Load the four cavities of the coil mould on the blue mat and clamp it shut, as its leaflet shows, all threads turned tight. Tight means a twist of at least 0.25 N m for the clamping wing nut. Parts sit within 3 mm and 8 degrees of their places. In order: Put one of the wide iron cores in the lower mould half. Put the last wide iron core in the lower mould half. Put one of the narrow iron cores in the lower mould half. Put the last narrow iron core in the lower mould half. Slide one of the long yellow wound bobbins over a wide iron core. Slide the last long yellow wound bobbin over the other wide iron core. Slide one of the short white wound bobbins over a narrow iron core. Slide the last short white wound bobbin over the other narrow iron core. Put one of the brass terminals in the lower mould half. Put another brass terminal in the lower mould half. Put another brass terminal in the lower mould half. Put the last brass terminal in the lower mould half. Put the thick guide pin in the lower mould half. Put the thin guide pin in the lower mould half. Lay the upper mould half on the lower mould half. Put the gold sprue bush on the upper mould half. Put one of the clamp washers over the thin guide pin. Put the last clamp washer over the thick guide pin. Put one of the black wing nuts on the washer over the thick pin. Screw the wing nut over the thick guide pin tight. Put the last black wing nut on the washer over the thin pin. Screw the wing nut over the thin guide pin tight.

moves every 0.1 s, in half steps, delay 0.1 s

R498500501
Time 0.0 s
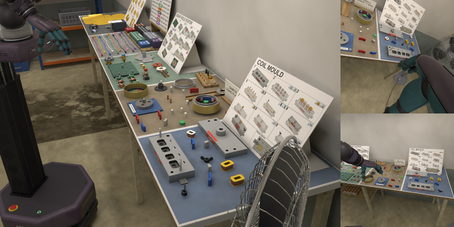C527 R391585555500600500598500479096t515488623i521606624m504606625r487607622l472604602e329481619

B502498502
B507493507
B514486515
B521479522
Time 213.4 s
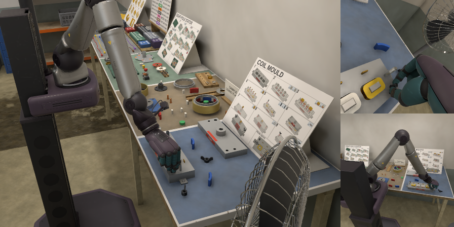C527 R495663476505600495575493435000t516537624i517559625m507545563r490543556l478541551e444536529

hold
Ri500501500
Rt500498500
hold
R498496501
R498490501
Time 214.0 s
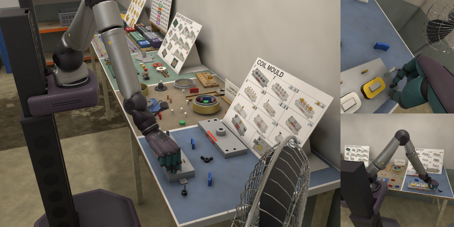C527 R495663476505600495575493435004t516534624i517561625m507545563r490543556l478541551e444536529

R498476501t500498500m500500501r500500501l500500501
R499460503i499501500m500499505r500498504l501498503
R499440503t499498501i499502500m500499506r500499503l500499504
R499426503i499502500m500498505r500498506l501498504
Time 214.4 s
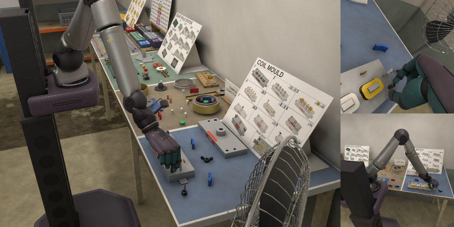C527 R495659476505600495575493434006t516532624i516562625m507544566r490542558l478540553e441533530

R498432501i499501500m500498504r500499505l501499505
R498446501m500499504r500500504
R498468501t500499500m500500502r500500502l500501503
Rm500500502r500500502l500500502
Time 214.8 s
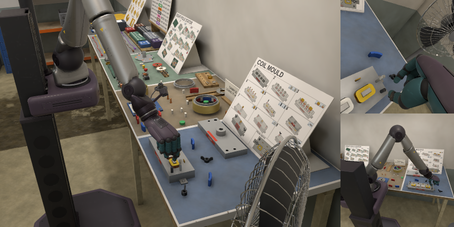C527 R495650476505600495575493435007t515531625i515563625m507542571r490541563l479539558e435528531

R498494501m500501502
Rr500500502
hold
Rm499501501
Ri500502501m499500501
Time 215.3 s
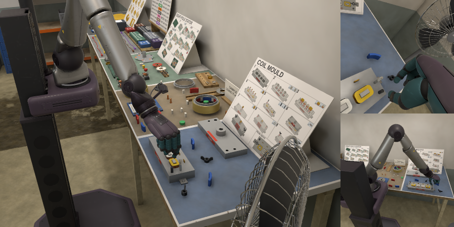C527 R495648476505600495575493435008t515530624i515563625m507543573r490541566l479539560e433527531

Rt499492501i500511502m499501507
Rt499477502i500524502m499511532
Rt500467500i503530500m498540547
Rt501467497i505528497m499553541
Rt501478497i504518497m501548519
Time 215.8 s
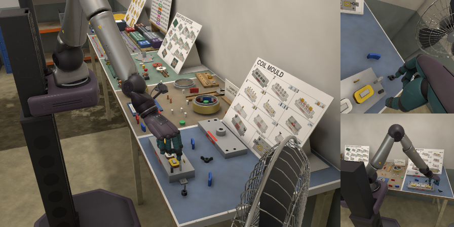C527 R495648476505600495575493435046t514510626i516587628m505554607r490541566l479539560e433527531

Ri506510498m502528503
Ri504504499m502513499
hold
hold
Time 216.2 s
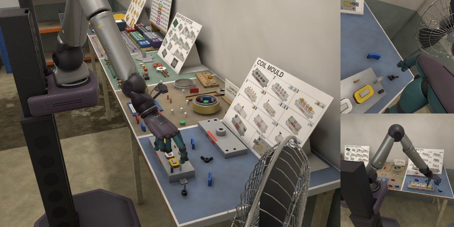C527 R495648476505600495575493435096t515488623i523605625m506605625r490541566l479539560e433527531

R506500513t500511501i500495500m500493500
R517502526t500517501i500489500m500488500
R540504554t500516501m500488500
R559506579503500501500t500514500i501494498m500488500
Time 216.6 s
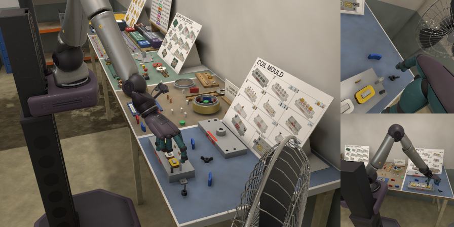C527 R496648478505600495575493435080t515501624i523594627m506597625r490541566l479539560e436527534

R580510608503500503500t500507500i501492499m500488500
R591512623t500506500i500489500m500488500
R599512633501500504500i500498500m500499500
R602512636503500503500t500510500i500498500m500499500r500500498l500500499
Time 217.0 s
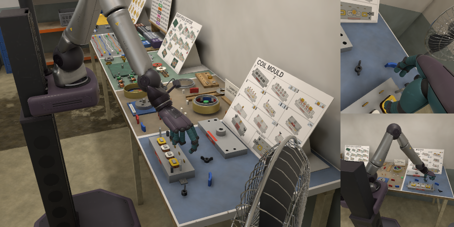C527 R507650492503600497575495434059t515510624i524585625m506584625r490541566l479539560e446528546

R603512638t500501500i500498500m500499500r500499500l501500500
R603512638503500503500t500506500i499493500m500494500r500500499l500501499
R600512635t499500500i500499500m500499500r500500501l500500501
R593512628503500503500t500498500i500499500m500499500
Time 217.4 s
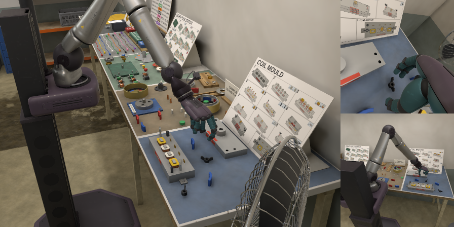C527 R527652516501600499575498434049t515516624i523580625m506581625r490540565l479539559e459535570

R578512608
R561512583i500499500m500499500
R537514551t500499500
R520514527
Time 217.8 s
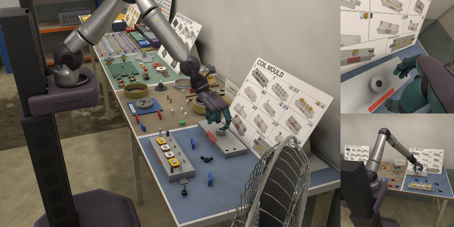C527 R540654533500600500575500434052t515514624i524580625m506581625r490540566l478539560e463541582

R508510510
hold
hold
hold
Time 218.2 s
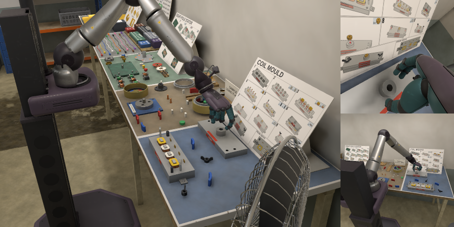C527 R542656536500600500575500434052t515514624i524580625m506580625r490540566l478539560e464542583

hold
hold
R497500499
R497500497
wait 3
R500504500
R500514500
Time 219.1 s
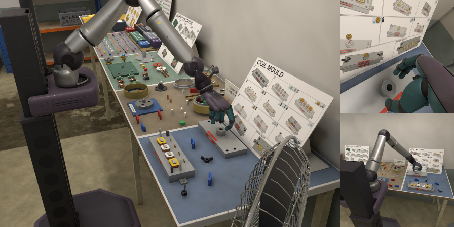C527 R542656535500600500575500434052t515514624i524580625m506580625r490540566l478539560e465542583

R500528500
R500538500
R498536501
R498530501
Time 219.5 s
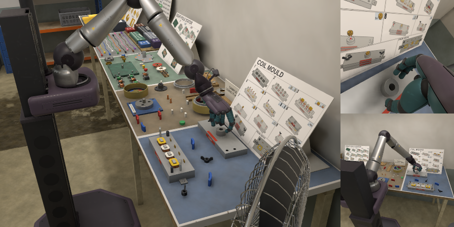C527 R542661535500600500575500434052t515514624i524580625m506580625r490540566l478539560e467546584

R498516501500498500500
hold
hold
hold
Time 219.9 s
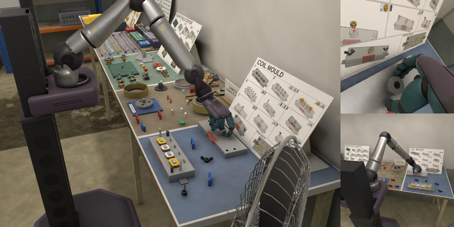C527 R542664536500600500576500435052t515514624i524580625m506580625r490540566l478539560e468547584

Rt500505500i500495500m500495500
hold
Ri500495500m500495500
Rt500504500i500495500m500495500
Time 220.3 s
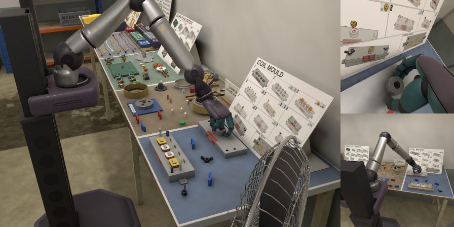C527 R542664536500600500576500435043t515518624i524576625m506576625r490540566l478539560e468547583

Rt500504500i500495500m500495500
Ri500495500m500495500
Rt500504500i500495500m500495500
Rt500504500i500501500m500500499
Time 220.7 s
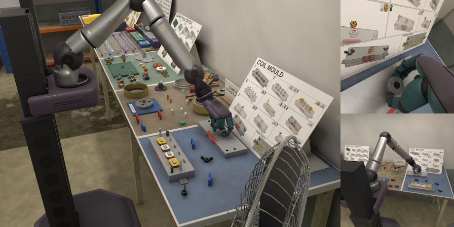C527 R542664535500600500576500435034t515522625i524571626m506570626r490540566l478539560e468547583

Rt499500500i500499500m500499500
Rt501512497i499492498m500493498r500500499l501500499
Rt502525493i498485497m499486496r500500497l501500497
Rt503534488i498481495m499482493
R498498501i498482494r500500497l501500497
R498494501t504534487i498480494m500482493r500500497l501501497
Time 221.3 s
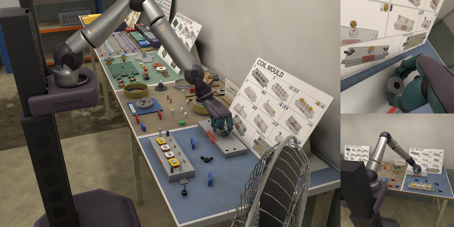C527 R542664536500600500576500435030t514525624i524569626m506569625r490540564l479539557e468547583

R498486501t504526492i498484496m500485495
R498474501t504527491r500500497l500500498
R498460501t504530489i497482494m499483493r500500497l500500498
R500436500t504534487i497481494m499482493l500500498
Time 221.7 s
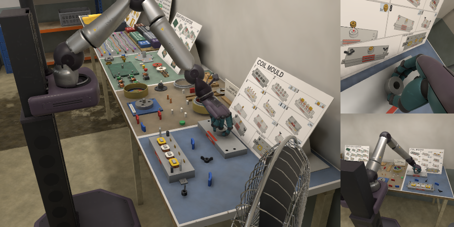C527 R542663536499600500576500435030t515524624i524569626m506568626r490540560l479539554e467546583

R499418498m499484493r500501497l500501498
R498410501t504531487i498481494m500486494
R492418496t501512495i499490497m500494498l500501499
R483430489t498485508i501504503m501505506r500499509l500499508
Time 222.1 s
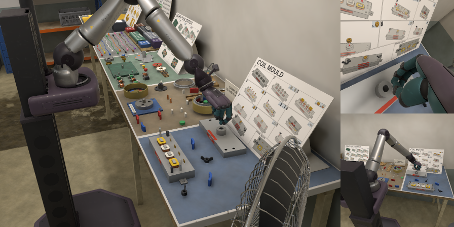C527 R542652536500600500576500435000t517549616i522556622m505553620r490541557l479540552e463540583

R481454488t498487508i501503503m501505506
Rt498491506i501501502m501502504
Rt500501502i501497501m500497501
Rt500505500i500495500m500495500
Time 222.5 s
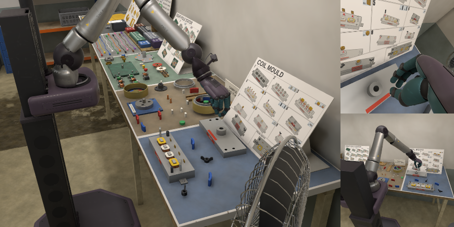C527 R540643534500600500576500435005t515538624i524558625m507556625r490540566l478539560e457534581

Rt500502500i500498500m499500500
R501506502t500484500i500514500m500516500
R501516504t500473500i500522500m500523500
R505530509t500476500m500519500
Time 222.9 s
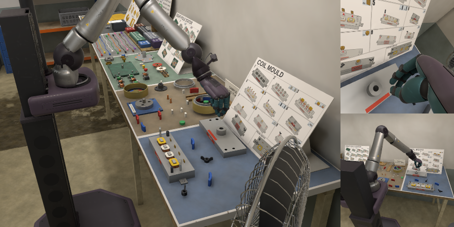C527 R540643534500600500576500435005t515538625i524558626m506557625r490540566l478539560e457534581

R508542512i500513500m500513500
R511548513
R510550511i500503500
R507542508
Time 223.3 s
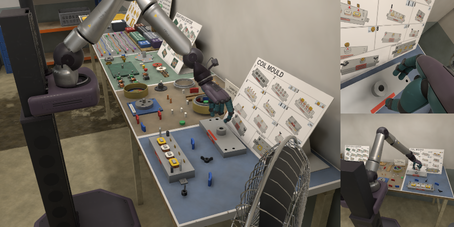C527 R541651536500600500576500435050t515514625i524580626m506579626r490540566l478539560e462539583

R502532506
R501520502
hold
hold
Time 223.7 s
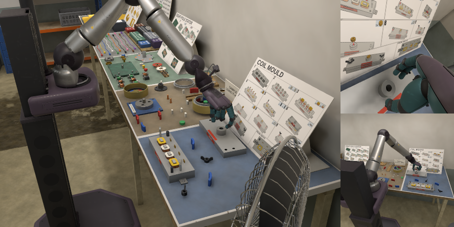C527 R542656537500600500576500435051t515514625i524580626m506580626r490540566l478539560e464542584

hold
R498498501
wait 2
R497506499
R497514499
R497530499
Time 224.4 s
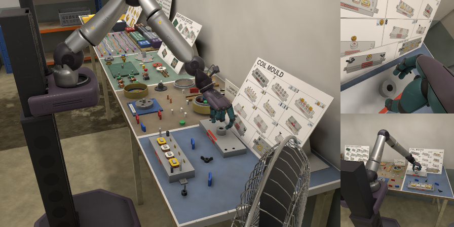C527 R542656537500600500576500435051t515514625i524580626m506580626r490540566l478539560e464543584

R500538500
R500538500
R500530500
R498518501
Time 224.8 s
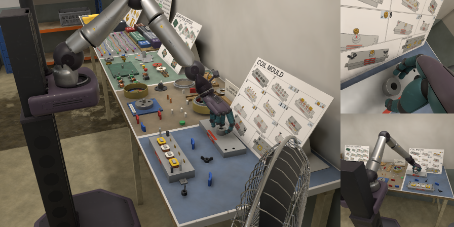C527 R542662537500600500576500435051t515514625i524580626m506580626r490540566l478539560e467546585

hold
hold
hold
R497498499t500506500i500495500m500495500
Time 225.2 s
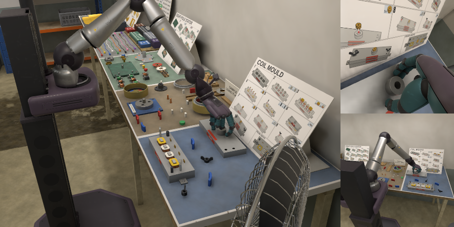C527 R542664537500600500576500435051t515514625i524580626m506580626r490540566l478539560e468548585

hold
Rt500506500i500495500m500494500
Rt500505500i500494500m500494500
Rt500505500i500494500m500494500
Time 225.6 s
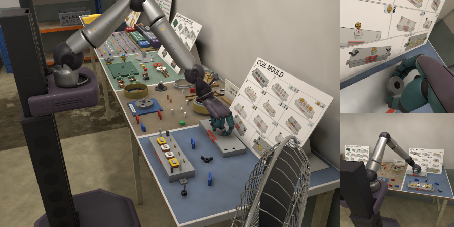C527 R542664537500600500576500435038t515520625i524574626m506573626r490540566l478539560e468548585

Rt500505500i500494500m500494500
Rt500505500i500499500m500499500
Rt500507498i499495498m500496498l500500499
Rt502520494i499489497m500490496r500501498l501500498
Rt503531488i498482495m499483493r500500497l501500497
Rt504534487i498480495m499482493r500500497
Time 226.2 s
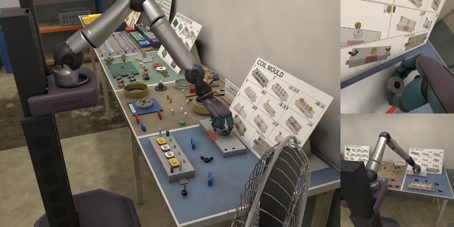C527 R542664537500600500576500435030t515525624i524570625m506570625r490540564l479539558e468548585

R500492500i497480494r500500497l501500497
R500486500r500500497
R498472501r500500497l500500498
R498458501r500500497l500500498
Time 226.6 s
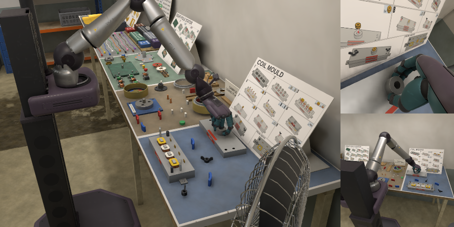C527 R542664537499600500576500435029t514525624i524570626m506569625r491540561l479539555e468547585

R499434498
R499416498t504534486r500501497l500501498
R497398497
R492398496
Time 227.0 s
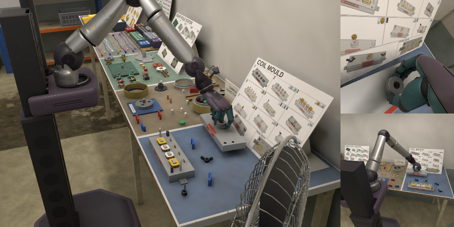C527 R542655537500600500576500435029t515525624i524570626m506569625r491540558l479540553e465543584

R481410488r499501499l500501499
R467432478
R447456463
R428472451500498500500t503534487r500501499l500501499
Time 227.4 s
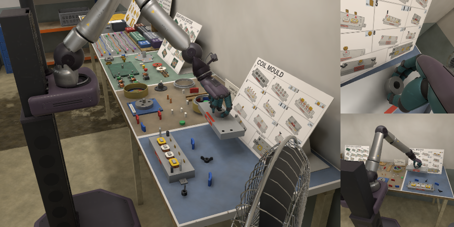C527 R539643535500600500576500435029t515525624i524570626m506569625r490541557l478541552e457534582

R409484439
R393488429500496500500
R384490422
R378492417500496500500
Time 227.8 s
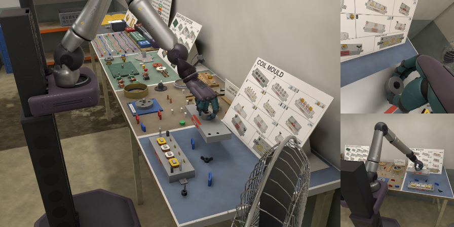C527 R525641525500600500577500436029t515525624i524570626m506569625r490542556l478542551e450527575

R381492419
R384492422500496500500
R398490432
R412490442
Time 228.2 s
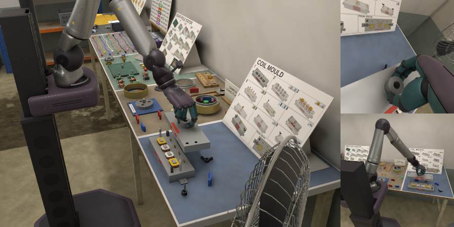C527 R505641512500600500578500437029t515525624i524570626m506569625r490542556l478542551e440521562

R432492458502498499500
R450496471
R471500483
R484504491
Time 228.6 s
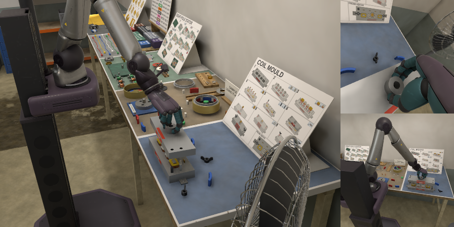C527 R494642504500600500579500438029t515525624i524570626m506569625r490542556l478542551e430518551

hold
hold
hold
hold
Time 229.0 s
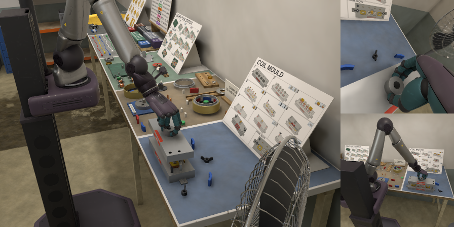C527 R493643504500600501579501438029t515525624i524570626m506569625r490542556l478542551e431519549

hold
hold
R497490503
hold
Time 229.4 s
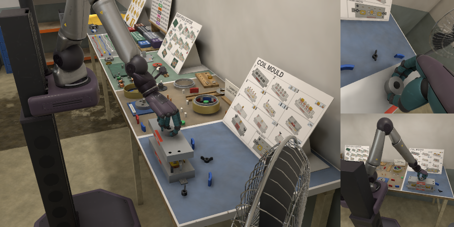C527 R493643504500600501579501438029t515525624i524570626m506569625r490542556l478542551e431519549

hold
hold
hold
R498492501499498498500
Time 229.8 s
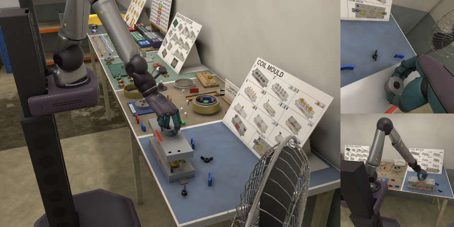C527 R493643504500600501579501438029t515525624i524570626m506569625r490542556l478542551e431519550

R498492501501496496500
R496494499t502534487r500501500
R496494499502496495500
R496496499503496497500
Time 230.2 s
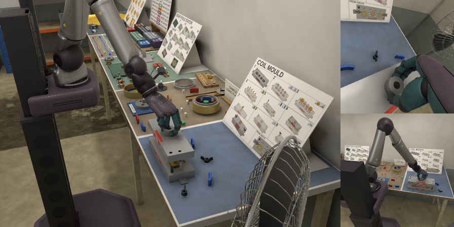C527 R493644504501600501580500440029t515525624i524570626m506569625r490542556l478542551e430519548

R498498501
R498502501
R498502501
R499500503
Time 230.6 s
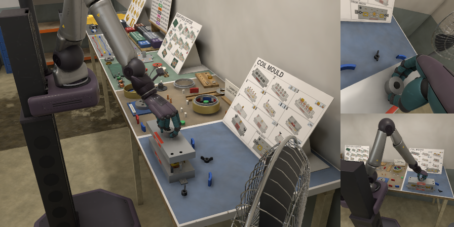C527 R493645504502600502581500441029t514525624i524570626m506569625r490543556l478542551e429520545

R497496503
R494494502
hold
R496494499
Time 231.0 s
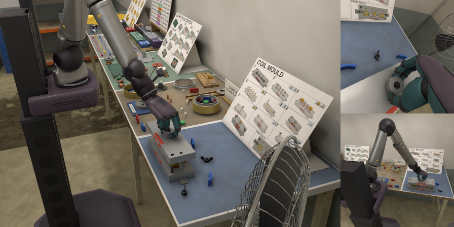C527 R493645504502600502581499441029t514525624i524570626m506569625r490543556l478542551e429520544

R496496499
R498498501
R498502501
R498506501
R498490501t505534487
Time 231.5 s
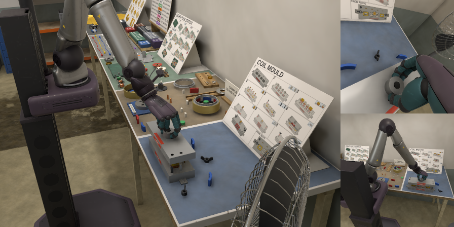C527 R493646504503600502581499441029t514525624i524569625m506569625r490543556l478542551e429520544

hold
hold
R498492501
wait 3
R496490501
R496488501
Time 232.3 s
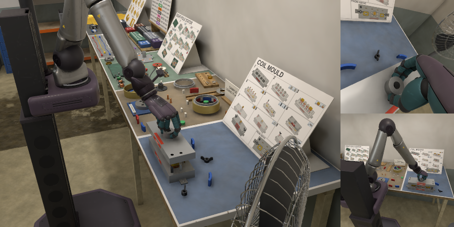C527 R493645504502600502581500441029t514525624i524569625m506569625r490543556l478542551e429520544

R496488501499502498500
hold
R498490501499504498500
R498492501499504498500
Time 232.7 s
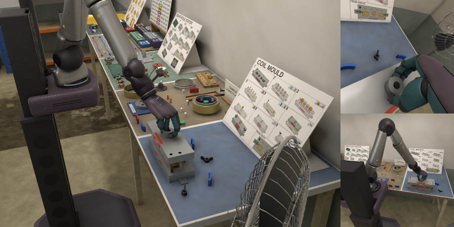C527 R493645504503600502580499440029t514525624i524570625m506569625r490543556l478542551e429519545

R499494503
R498496501
R499494503
R499494503
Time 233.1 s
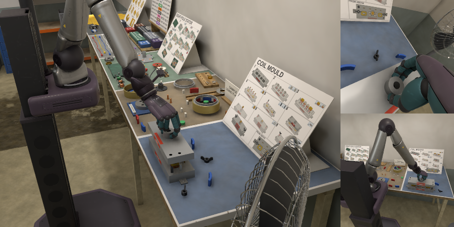C527 R493646504503600502579499439029t514525624i524570625m506569625r490543556l478542551e430520546

R497492503
R494492502
R494492500
R495492498
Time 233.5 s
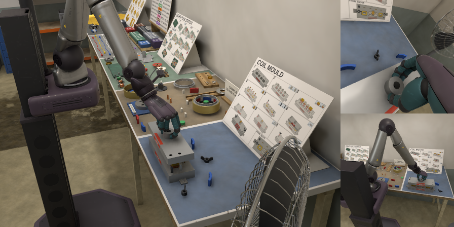C527 R493646504503600502579499439029t514525624i524570625m506569625r490543556l478542551e431520546

R497494499
R498498501
R499500503500502500500
R499502503
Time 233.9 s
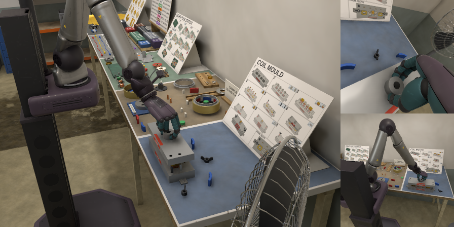C527 R493647504503600502579499439029t514525624i524570625m506569625r490543556l478542551e431520545

R498504501
R498506501
R496506501
R496506501
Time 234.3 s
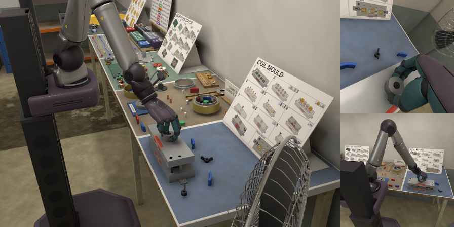C527 R493649504503600502579499438029t514525624i524569625m506569625r490543556l478542551e434521545

R496506501
R498506501
R498506501
R498506501
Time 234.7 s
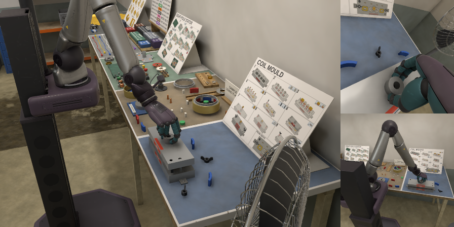C527 R493651504503600502579499438029t514525624i524569625m506569625r490543556l478542551e435522545

R498506501
R496506501
R496506501
R496506501
